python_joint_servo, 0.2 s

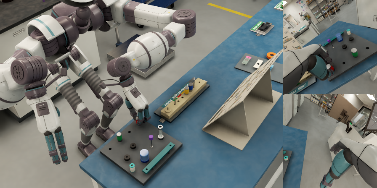R joints 125 74 -54 100 -114 101 -134, 703 -563 296, 0 1 -100, 86 -50 -1, 119, tips 21 -14 152, 30 130 154, 6 130 155. L joints 128 14 -90 110 57 -92 94, 671 -174 50, -1 -1 -100, -100 3 1, 10, tips 21 -43 153, 34 -75 155, 9 -72 154. Torso joints 292. Base. Camera 1399 -837 1116, -53 51 -68, 74 67 -7
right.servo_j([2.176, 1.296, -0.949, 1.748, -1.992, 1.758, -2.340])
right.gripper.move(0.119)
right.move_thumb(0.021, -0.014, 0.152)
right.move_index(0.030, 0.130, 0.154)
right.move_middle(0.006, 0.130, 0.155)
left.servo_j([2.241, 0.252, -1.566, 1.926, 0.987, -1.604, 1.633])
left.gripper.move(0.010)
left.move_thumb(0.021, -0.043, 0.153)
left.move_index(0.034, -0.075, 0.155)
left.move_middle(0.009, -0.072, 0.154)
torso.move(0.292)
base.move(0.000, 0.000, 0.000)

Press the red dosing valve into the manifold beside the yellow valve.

left.servo_j([2.243, 0.252, -1.565, 1.926, 0.988, -1.606, 1.632])
left.gripper.move(0.000)
left.move_thumb(0.022, -0.059, 0.148)
left.move_index(0.032, -0.066, 0.152)
left.move_middle(0.009, -0.066, 0.151)
base.move(0.000, 0.000, 0.001)
